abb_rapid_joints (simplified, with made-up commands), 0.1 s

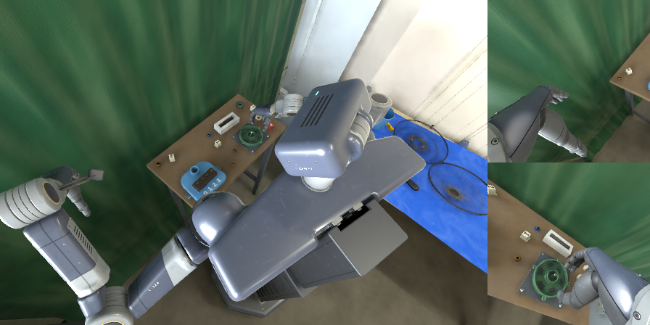R joints 67 83 -98 120 54 -60 49, 448 -201 116, 0 0 -100, 98 22 0, 46, tips 15 16 124, 24 77 125, 6 77 125, -10 40 66, -21 39 59. L joints 94 81 -41 98 87 -103 -2, 354 475 326, 0 0 -100, -100 0 0, 96, tips 15 12 123, 21 -106 124, 4 -106 125, -13 -107 122, -28 -104 102. Torso joints 598. Base. Camera -63 297 956, 39 -34 -86, -53 -84 9
T_ROB_R: MoveAbsJ [67.5,83.3,-97.6,120.1,53.6,-60.0,48.8], v10, fine, tool0;
T_ROB_R: g_MoveTo 46.1;
T_ROB_R: Set_thumb [15.2,16.0,123.9];
T_ROB_R: Set_index [24.1,76.9,125.2];
T_ROB_R: Set_middle [6.2,77.3,125.0];
T_ROB_R: Set_ring [-9.8,40.1,65.8];
T_ROB_R: Set_little [-21.3,39.0,59.2];
T_ROB_L: MoveAbsJ [94.4,80.6,-41.0,98.4,87.0,-102.6,-1.5], v10, fine, tool0;
T_ROB_L: g_MoveTo 96.0;
T_ROB_L: Set_thumb [15.0,12.1,123.1];
T_ROB_L: Set_index [21.1,-105.7,124.2];
T_ROB_L: Set_middle [4.0,-106.2,125.3];
T_ROB_L: Set_ring [-12.5,-106.9,121.5];
T_ROB_L: Set_little [-28.1,-104.4,102.2];
Set_torso [598.3];
Set_base [0.0,0.0,0.0];

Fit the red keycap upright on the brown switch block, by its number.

T_ROB_R: MoveAbsJ [74.1,85.6,-97.1,115.3,61.3,-54.4,38.0], v400, fine, tool0;
T_ROB_R: g_MoveTo 46.3;
T_ROB_R: Set_thumb [15.4,15.3,123.9];
T_ROB_R: Set_index [24.1,77.8,125.2];
T_ROB_R: Set_middle [6.2,77.4,124.8];
T_ROB_R: Set_ring [-9.9,40.3,65.2];
T_ROB_R: Set_little [-21.0,39.1,59.5];
T_ROB_L: MoveAbsJ [94.3,81.1,-40.8,98.1,87.2,-102.7,-1.4], v20, fine, tool0;
Set_torso [595.3];
Set_base [0.0,-0.1,0.0];
